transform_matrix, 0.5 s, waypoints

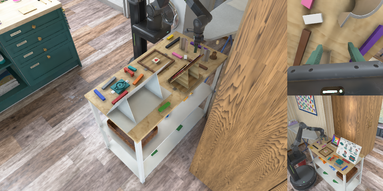R 608 -151 904, 0 0 -100, -56 83 0, 64. Base. Camera 1234 -1354 1949, -45 44 -78, 73 68 -4
matrix: -0.828 -0.560 0.001 0.608 -0.560 0.828 0.003 -0.151 -0.002 0.002 -1.000 0.904; gripper: 0.064
base: 0.000 0.000 0.000

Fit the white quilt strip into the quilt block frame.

matrix: -0.823 -0.568 0.000 0.623 -0.568 0.823 0.004 -0.205 -0.002 0.003 -1.000 0.909
